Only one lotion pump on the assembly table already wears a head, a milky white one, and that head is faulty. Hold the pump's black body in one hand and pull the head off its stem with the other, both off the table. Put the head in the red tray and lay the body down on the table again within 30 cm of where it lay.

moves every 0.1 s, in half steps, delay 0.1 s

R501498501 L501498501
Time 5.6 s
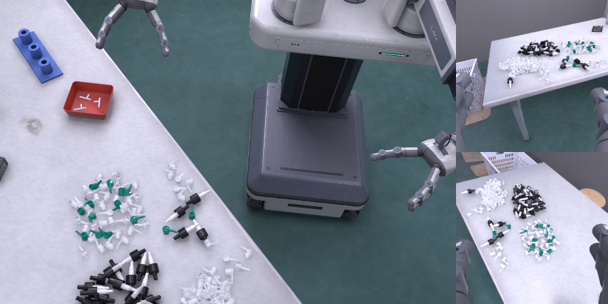C556 R455702453494558419401484496126t500425646i512574647m488574647e482674510 L606732388413529461465518592126t500575645i512426647m488426647e656712437

R501502501 L501502501
R501512501e500514500 L501512501e500514500
R500526500e500528500 L500526500e500530500
R500540500e500542500 L500540500e500542500
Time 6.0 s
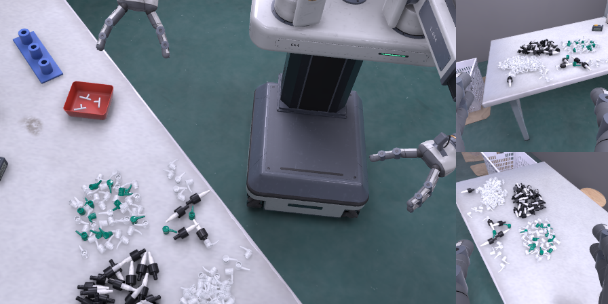C556 R456705453494558419401484496126t500425646i512574647m488574647e482677510 L606736388413529461465518592126t500575645i512426647m488426647e657715437

R501550501e500550500 L500550500e500552497
R501548501e501550501 L501550501e500550500
R501546501e500548500 L501546501e500548500
R500540500e500544500 L501542501e500544500
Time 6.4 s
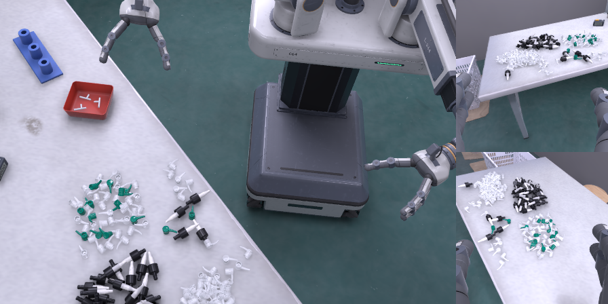C556 R456715453494558419401484496126t500425646i512574647m488574647e482685510 L606745388413529461465518592126t500575645i512426647m488426647e656723437

R500542500e500544500 L500542500e500544500
R501544501e500546500 L500544500e500546500
R501538501e500540500 L501538501e500540500
R501532501e500536500 L501532501e500536500
